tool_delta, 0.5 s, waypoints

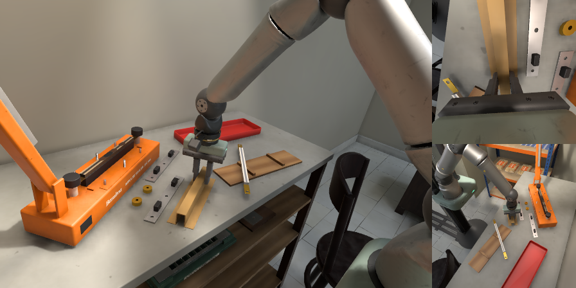R 16 435 643, 0 100 0, -97 0 24, 23. Base. Camera 465, 6 45 89, 99 -13 0

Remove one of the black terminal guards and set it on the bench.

R500500491500500500512 B500500500
